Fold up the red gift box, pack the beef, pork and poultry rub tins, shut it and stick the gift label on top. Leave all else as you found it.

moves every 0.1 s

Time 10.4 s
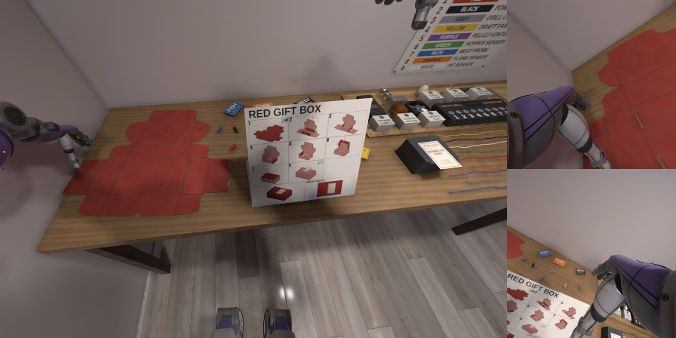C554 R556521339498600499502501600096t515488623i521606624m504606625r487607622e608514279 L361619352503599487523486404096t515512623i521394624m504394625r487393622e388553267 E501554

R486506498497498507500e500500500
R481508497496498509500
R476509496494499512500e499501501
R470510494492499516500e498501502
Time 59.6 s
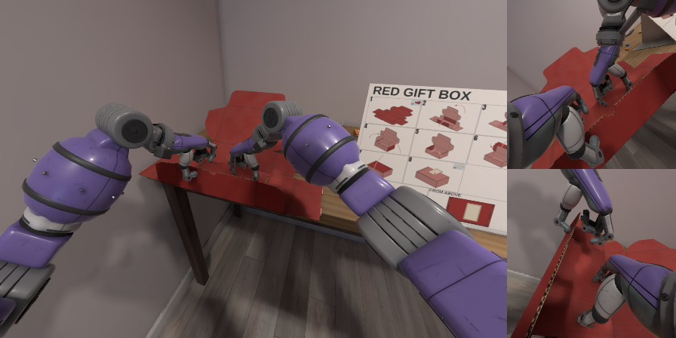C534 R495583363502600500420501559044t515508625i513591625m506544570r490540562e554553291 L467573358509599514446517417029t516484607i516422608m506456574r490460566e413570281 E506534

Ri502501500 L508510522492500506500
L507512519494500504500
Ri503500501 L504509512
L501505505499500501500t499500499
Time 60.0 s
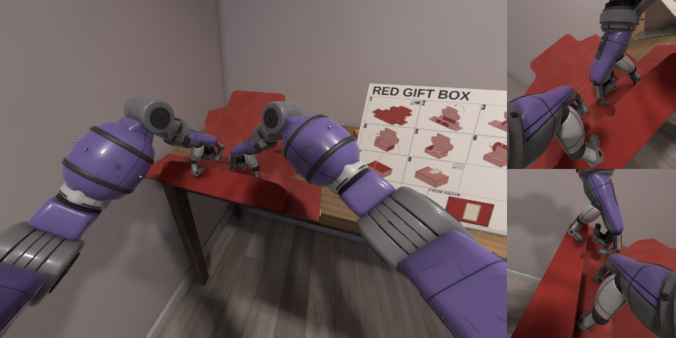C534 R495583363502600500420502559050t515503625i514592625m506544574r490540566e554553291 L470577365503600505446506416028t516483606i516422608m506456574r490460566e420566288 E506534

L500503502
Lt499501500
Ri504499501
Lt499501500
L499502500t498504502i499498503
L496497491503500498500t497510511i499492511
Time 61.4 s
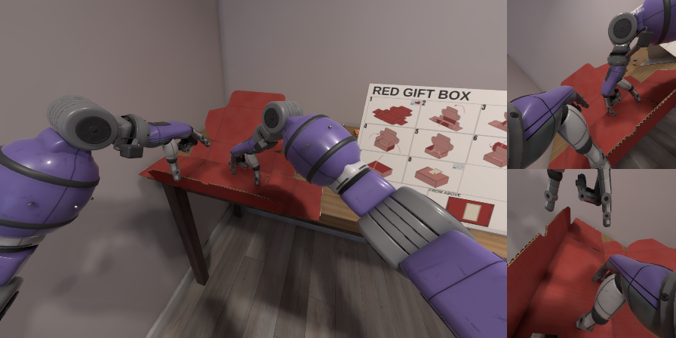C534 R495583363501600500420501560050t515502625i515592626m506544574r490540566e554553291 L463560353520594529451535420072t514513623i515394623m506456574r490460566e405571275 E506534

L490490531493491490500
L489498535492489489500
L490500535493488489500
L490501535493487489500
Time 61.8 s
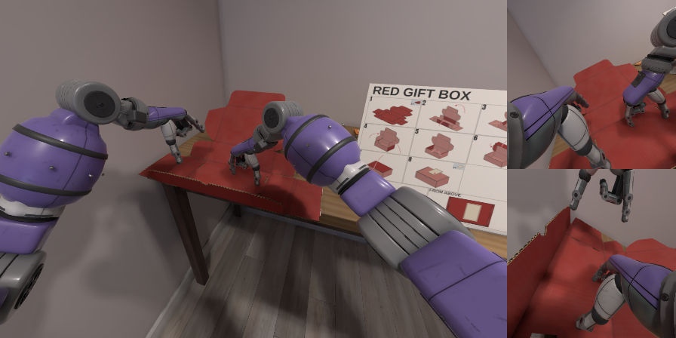C534 R495583363502600500420501560051t515502625i515592625m506544574r490540566e554553291 L459557366530592523469532411071t515512623i515394623m506456574r490460566e411567282 E506534

Ri503498501 L490502536493487489500
L490503535493488489500
L490503534493488489500
L489503534493487489500
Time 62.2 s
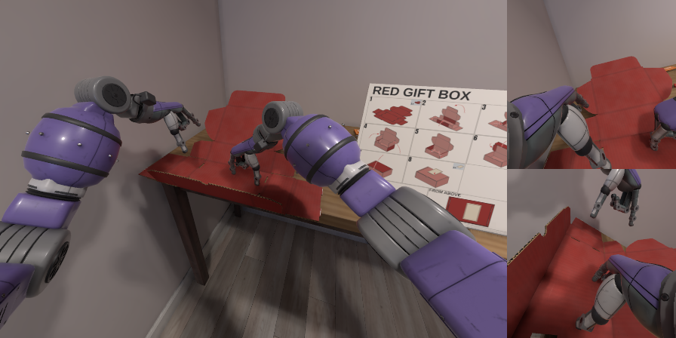C534 R495583363502600500420501560051t515502625i515592625m506544574r490540566e554553291 L455557380542589519490525404071t515512623i515394623m506456574r490460566e418563289 E506534

L489504533493487489500
L490505532493487489500
L491504531493488490500
L494503519496492494500
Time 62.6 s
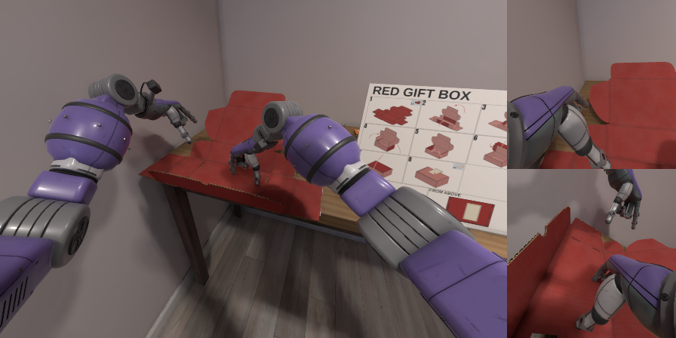C534 R495583363501600500420501560050t515502625i515592625m506544574r490540566e554553291 L452558393553583517510514402072t515512623i515394623m506456574r490460566e425556295 E506534

Ri503498500
hold
L499501501
hold
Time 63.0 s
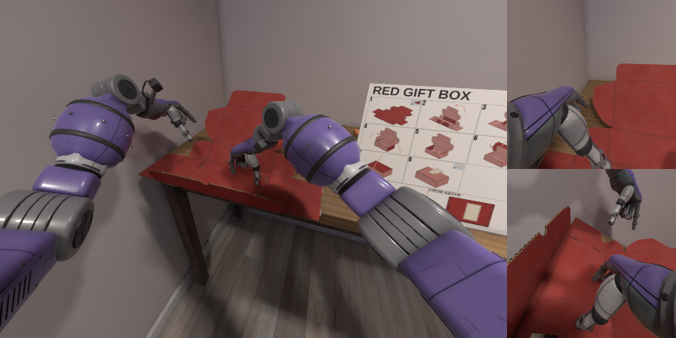C534 R495583363502600500420501560051t515502625i515592625m506544574r490540566e554553291 L451558395554582518514513402072t515512623i515394623m506456574r490460566e426555295 E506534

hold
Ri503497501 L500500501
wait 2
L502512503500501500500
L505523505
Ri503497502 L507529507500501500500
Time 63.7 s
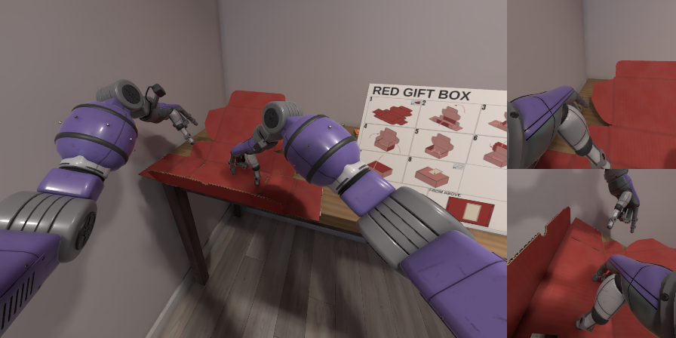C534 R495583363502600500420501560051t515502625i515592625m506544574r490540566e554553291 L452563396554582518513513402072t515512623i515394623m506456574r490460566e427556295 E506534

L506528507500501500500
L506525505500501500500
L507523503500501500500
L507519501
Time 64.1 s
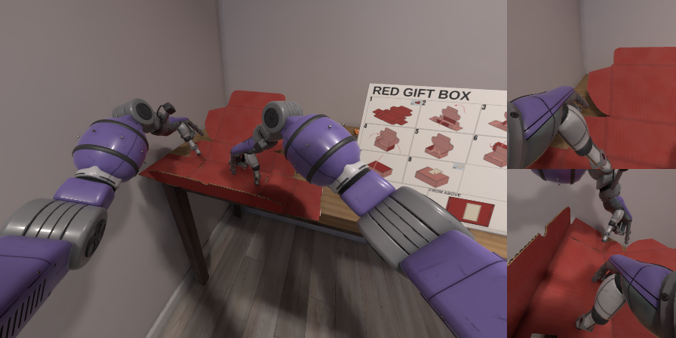C534 R495583363501600500420501560050t515502625i515591626m506544574r490540566e554553291 L455573398554582517511513401072t515512623i515394623m506456574r490460566e429560295 E506534

L506515500
Ri503498500 L506513499
L506512498501500500500
L504507493505500500500
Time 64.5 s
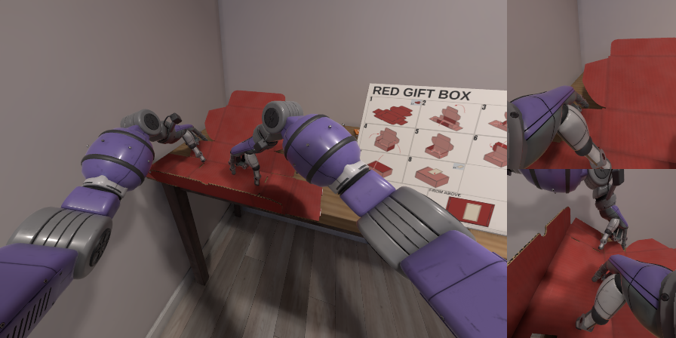C534 R495583363501600500420501560050t515502625i515592626m506544574r490540566e554553291 L458579397554582518511514402072t515512623i515394623m506456574r490460566e430564294 E506534

Ri502498500 L501503488510500501500
L498498487510500501500
L497497490508500501500
L497498492506500500500i500502501
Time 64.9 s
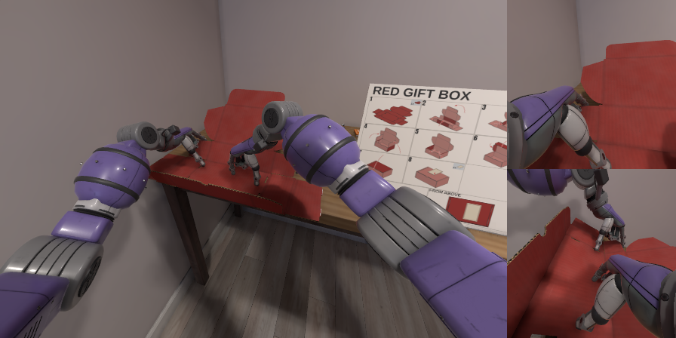C534 R495583363501600500420501559050t515502625i516591625m506544574r490540566e554553291 L458578393552580528511527404072t515512623i515392623m506456574r490460566e426573287 E506534

L497499492505500500500i500503501
L497499491504501500500i500505502
L497499491504501501500
L496500489506500501500i500507502
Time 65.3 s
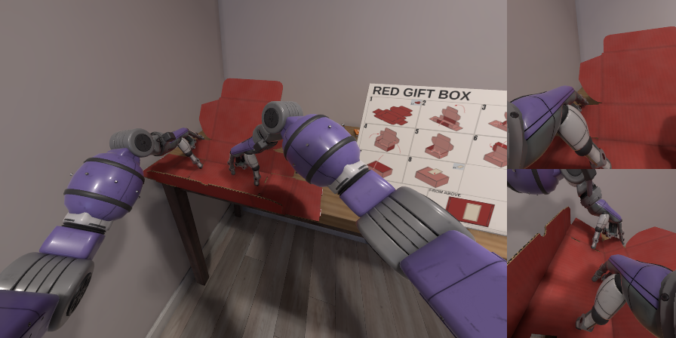C534 R495583363501600500419501559050t515502625i516591625m506544574r490540566e554553291 L457577389552578534510534407073t515512623i516390622m506456574r490460566e423577282 E506534

L496502488508500501500i500508503
Ri501498501 L497506491507500500500i499508503
L499509495506500500500i499509503
L500511498504500501500
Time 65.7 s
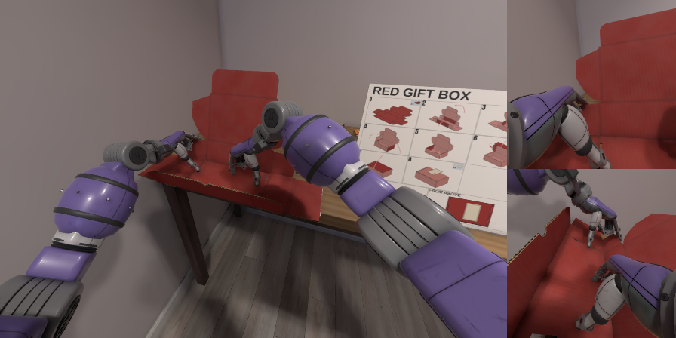C534 R495583363501600500419501559050t515502625i516591626m506544574r490540566e554553291 L455577386551574544510545411073t515512623i516390622m506456574r490460566e420583277 E506534

L501512499503500501500i499511503
Ri501498500 Lt499501500i499511503
L502513501t497501500i498510503
Ri501498500
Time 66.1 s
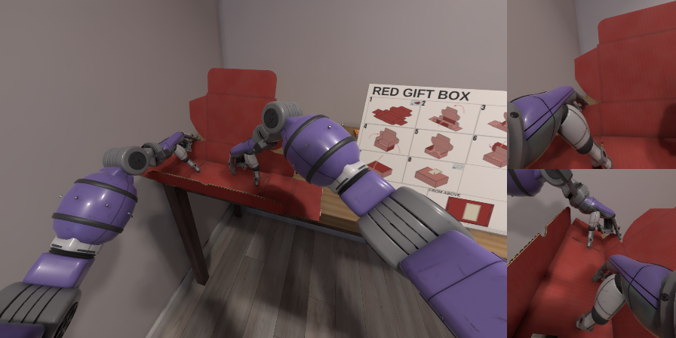C534 R495583363501600500420501559050t515502625i515592625m506544574r490540566e554553292 L455577386551573546510548413070t518511624i516393623m506456574r490460566e420584275 E506534

Lt496502499
Lt495503499i499511503
hold
L502511501498500500500t494503499i499512503
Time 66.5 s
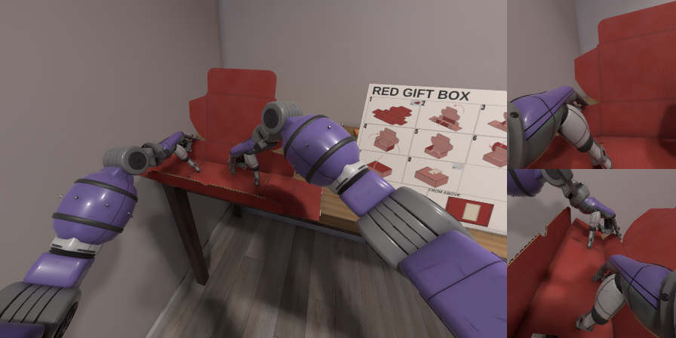C534 R495583363502600500419501559051t515502625i515592625m506544574r490540566e554553292 L455577386551572546510549413071t517511624i515394623m506456574r490460566e420584275 E506534

L502506502494500500500t494503498i499512503
L501502501491500500500i499513503
Ri501498501 L499501498i499513503
L499505495498500500500t502499501i499513503
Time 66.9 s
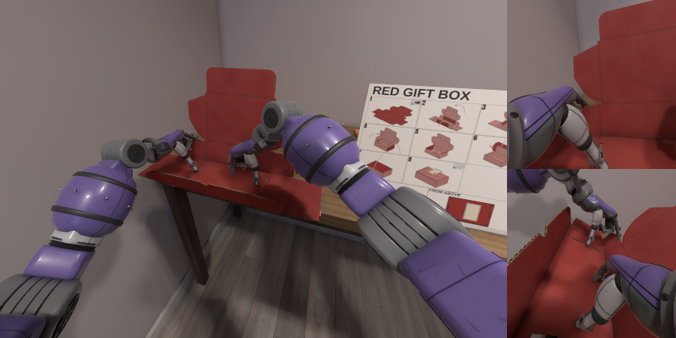C534 R494583363501600500419501559050t515502625i515592625m506544574r490540566e554553291 L455576385551575541510542410072t512514622i515398624m506456574r490460566e420582277 E506534

L499509496501500500500t503498501
L500512497503500500500t503499501
L501514499503500501500i500510502
L502514499502500501500
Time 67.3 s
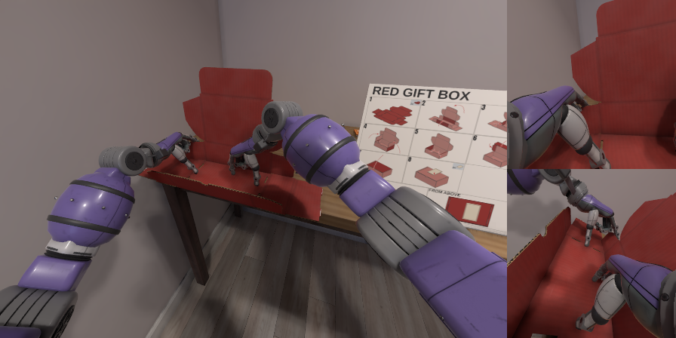C534 R495583363501600500419501559050t515502625i515592625m506544574r490540566e554553292 L454576384551573546511548413070t515512623i515398625m506456574r490460566e419584274 E506534

hold
L503514501
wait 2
Lt498502499
Ri502498501 Li500509502
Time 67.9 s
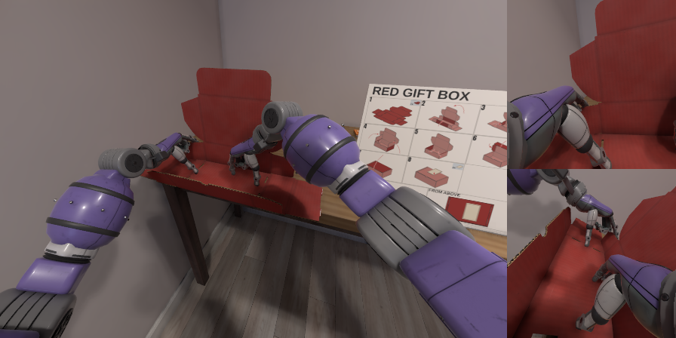C534 R495583363502600500419501559050t515502625i515592625m506544574r490540566e554553292 L454577384551572547511549413068t516511623i515400625m506456574r490460566e419585274 E506534

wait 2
Ri502498500 Lt497502499
hold
R501499500
R501487499 Lt497502499
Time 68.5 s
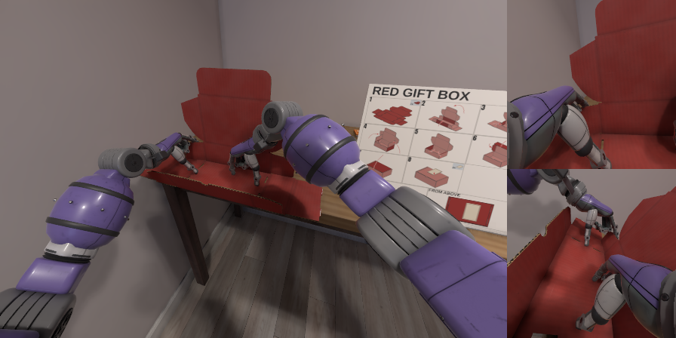C534 R495583363502600499419502559050t515502625i516592625m506544574r490540566e554553292 L454576384551572547511548413068t516512623i516400625m506456574r490460566e419585274 E506534

R502470496e504481504
R504459492499501499500i499501500 Lt496502499
R510457488499503500500
R513461486500506502500 Lt496501499i499509502
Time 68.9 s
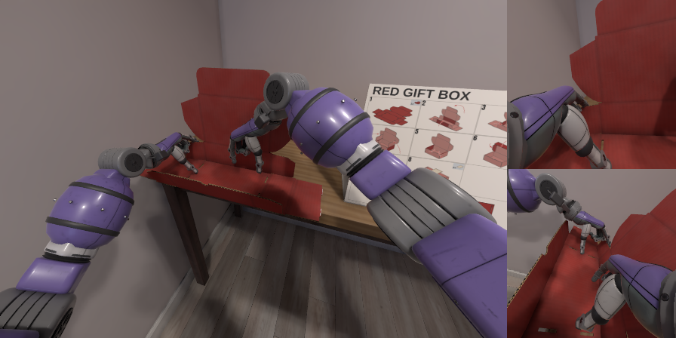C534 R497568359503600498421504561050t515502625i516591626m506544574r490540566e557546293 L454576384551572547511548413069t516512623i516400625m506456574r490460566e419584274 E506534

R520473489500511503500i499501500
R525490493500515505500 Lt496499499
R528500495500518506500 Lt495498500
R528503496501518506500 Lt494496500
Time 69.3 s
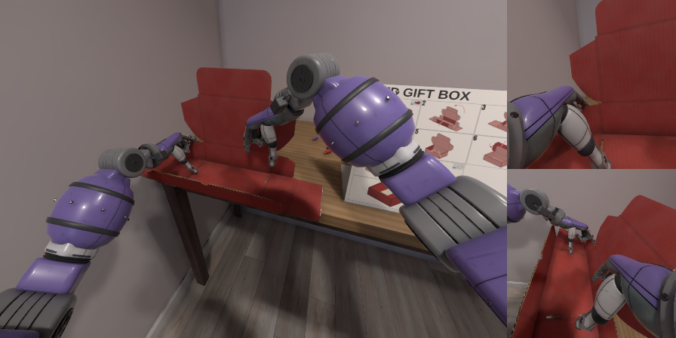C534 R507560355496600499435498576051t515502625i515592626m506544574r490540566e569549290 L454576384551572547511548413070t516512622i515399625m506456574r490460566e419585274 E506534

R526503496501518506500 Lt495494501
R526503496500518506500
R526502497500518506500
R527502498501518506500 Lt496497501
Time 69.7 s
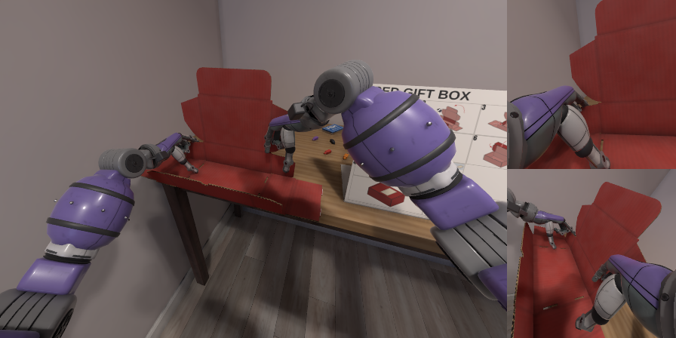C534 R517561353487599503458492590051t515502625i515592626m506544574r490540566e579555285 L454577384551572547511549413066t515509623i515399625m506456574r490460566e419585273 E506534

R526502498501518506500e522508487
R526502498501519506500
R525501498501518506500 Lt496499500
R525502499501518506500
